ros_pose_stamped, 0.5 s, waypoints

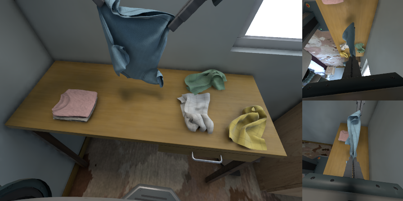R 595 -2 1190, 0 62 -79, 100 1 0, 3. L 593 215 1248, 1 -66 -75, 99 8 -6, 3. Base. Head 7 53. Camera 130 10 1413, 60 7 -80, 12 -99 0
right_pose: {position: {x: 0.5949, y: -0.0023, z: 1.1899}, orientation: {x: -0.666, y: -0.671, z: -0.230, w: 0.231}}
right_gripper: {position: 0.0034}
left_pose: {position: {x: 0.5934, y: 0.2148, z: 1.2483}, orientation: {x: 0.626, y: 0.696, z: -0.259, w: 0.238}}
left_gripper: {position: 0.0025}
base: {forward: 0.0000, left: 0.0000, turn_left: 0.000}
head: {pan: 0.122, tilt: 0.920}

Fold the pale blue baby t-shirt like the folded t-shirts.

right_pose: {position: {x: 0.5935, y: -0.0085, z: 1.2503}, orientation: {x: -0.687, y: -0.692, z: -0.157, w: 0.156}}
right_gripper: {position: 0.0060}
left_pose: {position: {x: 0.5933, y: 0.2371, z: 1.2269}, orientation: {x: 0.649, y: 0.659, z: -0.270, w: 0.269}}
left_gripper: {position: 0.0000}
base: {forward: 0.0001, left: 0.0001, turn_left: 0.000}
head: {pan: 0.120, tilt: 0.919}
